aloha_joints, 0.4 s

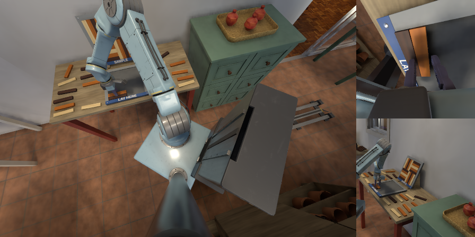R joints 39 53 43 110 -56 50 -28, 518 -49 39, -11 11 -99, 70 -70 -16, 30. Torso joints 485. Camera -33 135 686, 17 -32 -93, -88 -48 0
[0.674, 0.923, 0.755, 1.926, -0.977, 0.866, -0.493, 0.42, 0.485]

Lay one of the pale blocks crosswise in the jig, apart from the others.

[0.652, 0.874, 0.803, 1.904, -0.968, 0.927, -0.473, 0.42, 0.485]
